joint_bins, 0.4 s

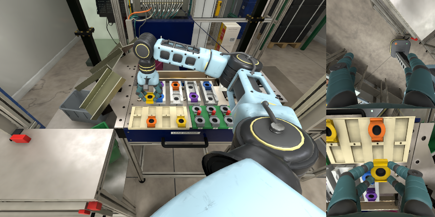R joints 76 62 -71 99 85 -98 -11, 485 -309 86, 0 0 -100, 67 74 0, 27, tips 19 -22 130, 19 22 131, -19 22 130, -19 -22 130. L joints 8 145 2 69 -39 115 -102, 328 465 448, 0 0 -100, 0 -100 0, 112, tips 19 66 131, 19 -66 131, -19 -66 131, -19 66 131. Torso joints 706. Base. Head -42 48. Camera 112 -52 505, 50 -45 -75, -67 -74 0

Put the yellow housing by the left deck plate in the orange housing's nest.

118 168 134 128 134 136 88 27 128 128 128 128 127 127 128 126 128 128 130 127 127 128 128 128 128 128 128 255 128 128 128 128 128 128 128 128 128 128 128 128 128 128 128 128 128 128
